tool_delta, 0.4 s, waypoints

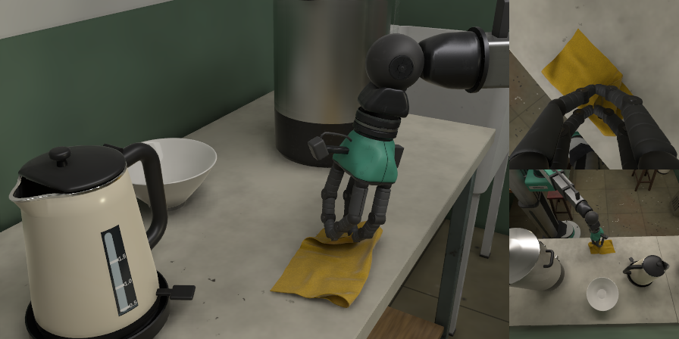R 119 427 661, -22 97 -9, -35 0 94, 0, tips 18 -3 147, 18 7 148, -18 4 148, -18 -7 148. Camera 479, -1 44 90, 100 3 0

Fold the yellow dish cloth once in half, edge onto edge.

R500500500500500500520t500485500i500512498m500514498r500489499
